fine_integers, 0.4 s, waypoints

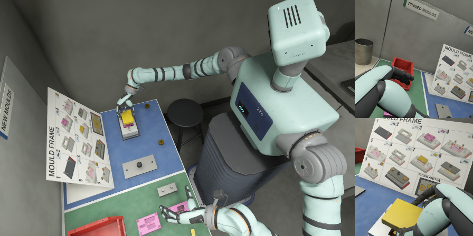R 521 -311 895, -1 58 -81, 100 1 -1, 31, tips 12 9 104, 13 67 105, 5 38 52. L 439 164 1028, 21 -87 -44, -94 -30 15, 81, tips 13 10 103, 18 -89 104, 3 -89 105. Base. Camera 512 307 1682, -23 -54 -81, -94 34 4
52148,-31149,89466,-18557,-18708,-5862,3052,1235,944,10450,1295,6737,10507,531,3774,5239,43876,16439,102840,18269,-12064,9892,8060,1269,1027,10333,1784,-8897,10428,341,-8946,10526,0,0,0

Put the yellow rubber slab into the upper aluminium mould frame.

52727,-32157,85987,-18625,-18802,-5822,1514,1361,1758,10348,1368,5928,10438,531,3725,5303,43861,16453,102853,18253,-12053,9900,8060,1267,1025,10334,1784,-8896,10429,341,-8945,10527,13,3,-1
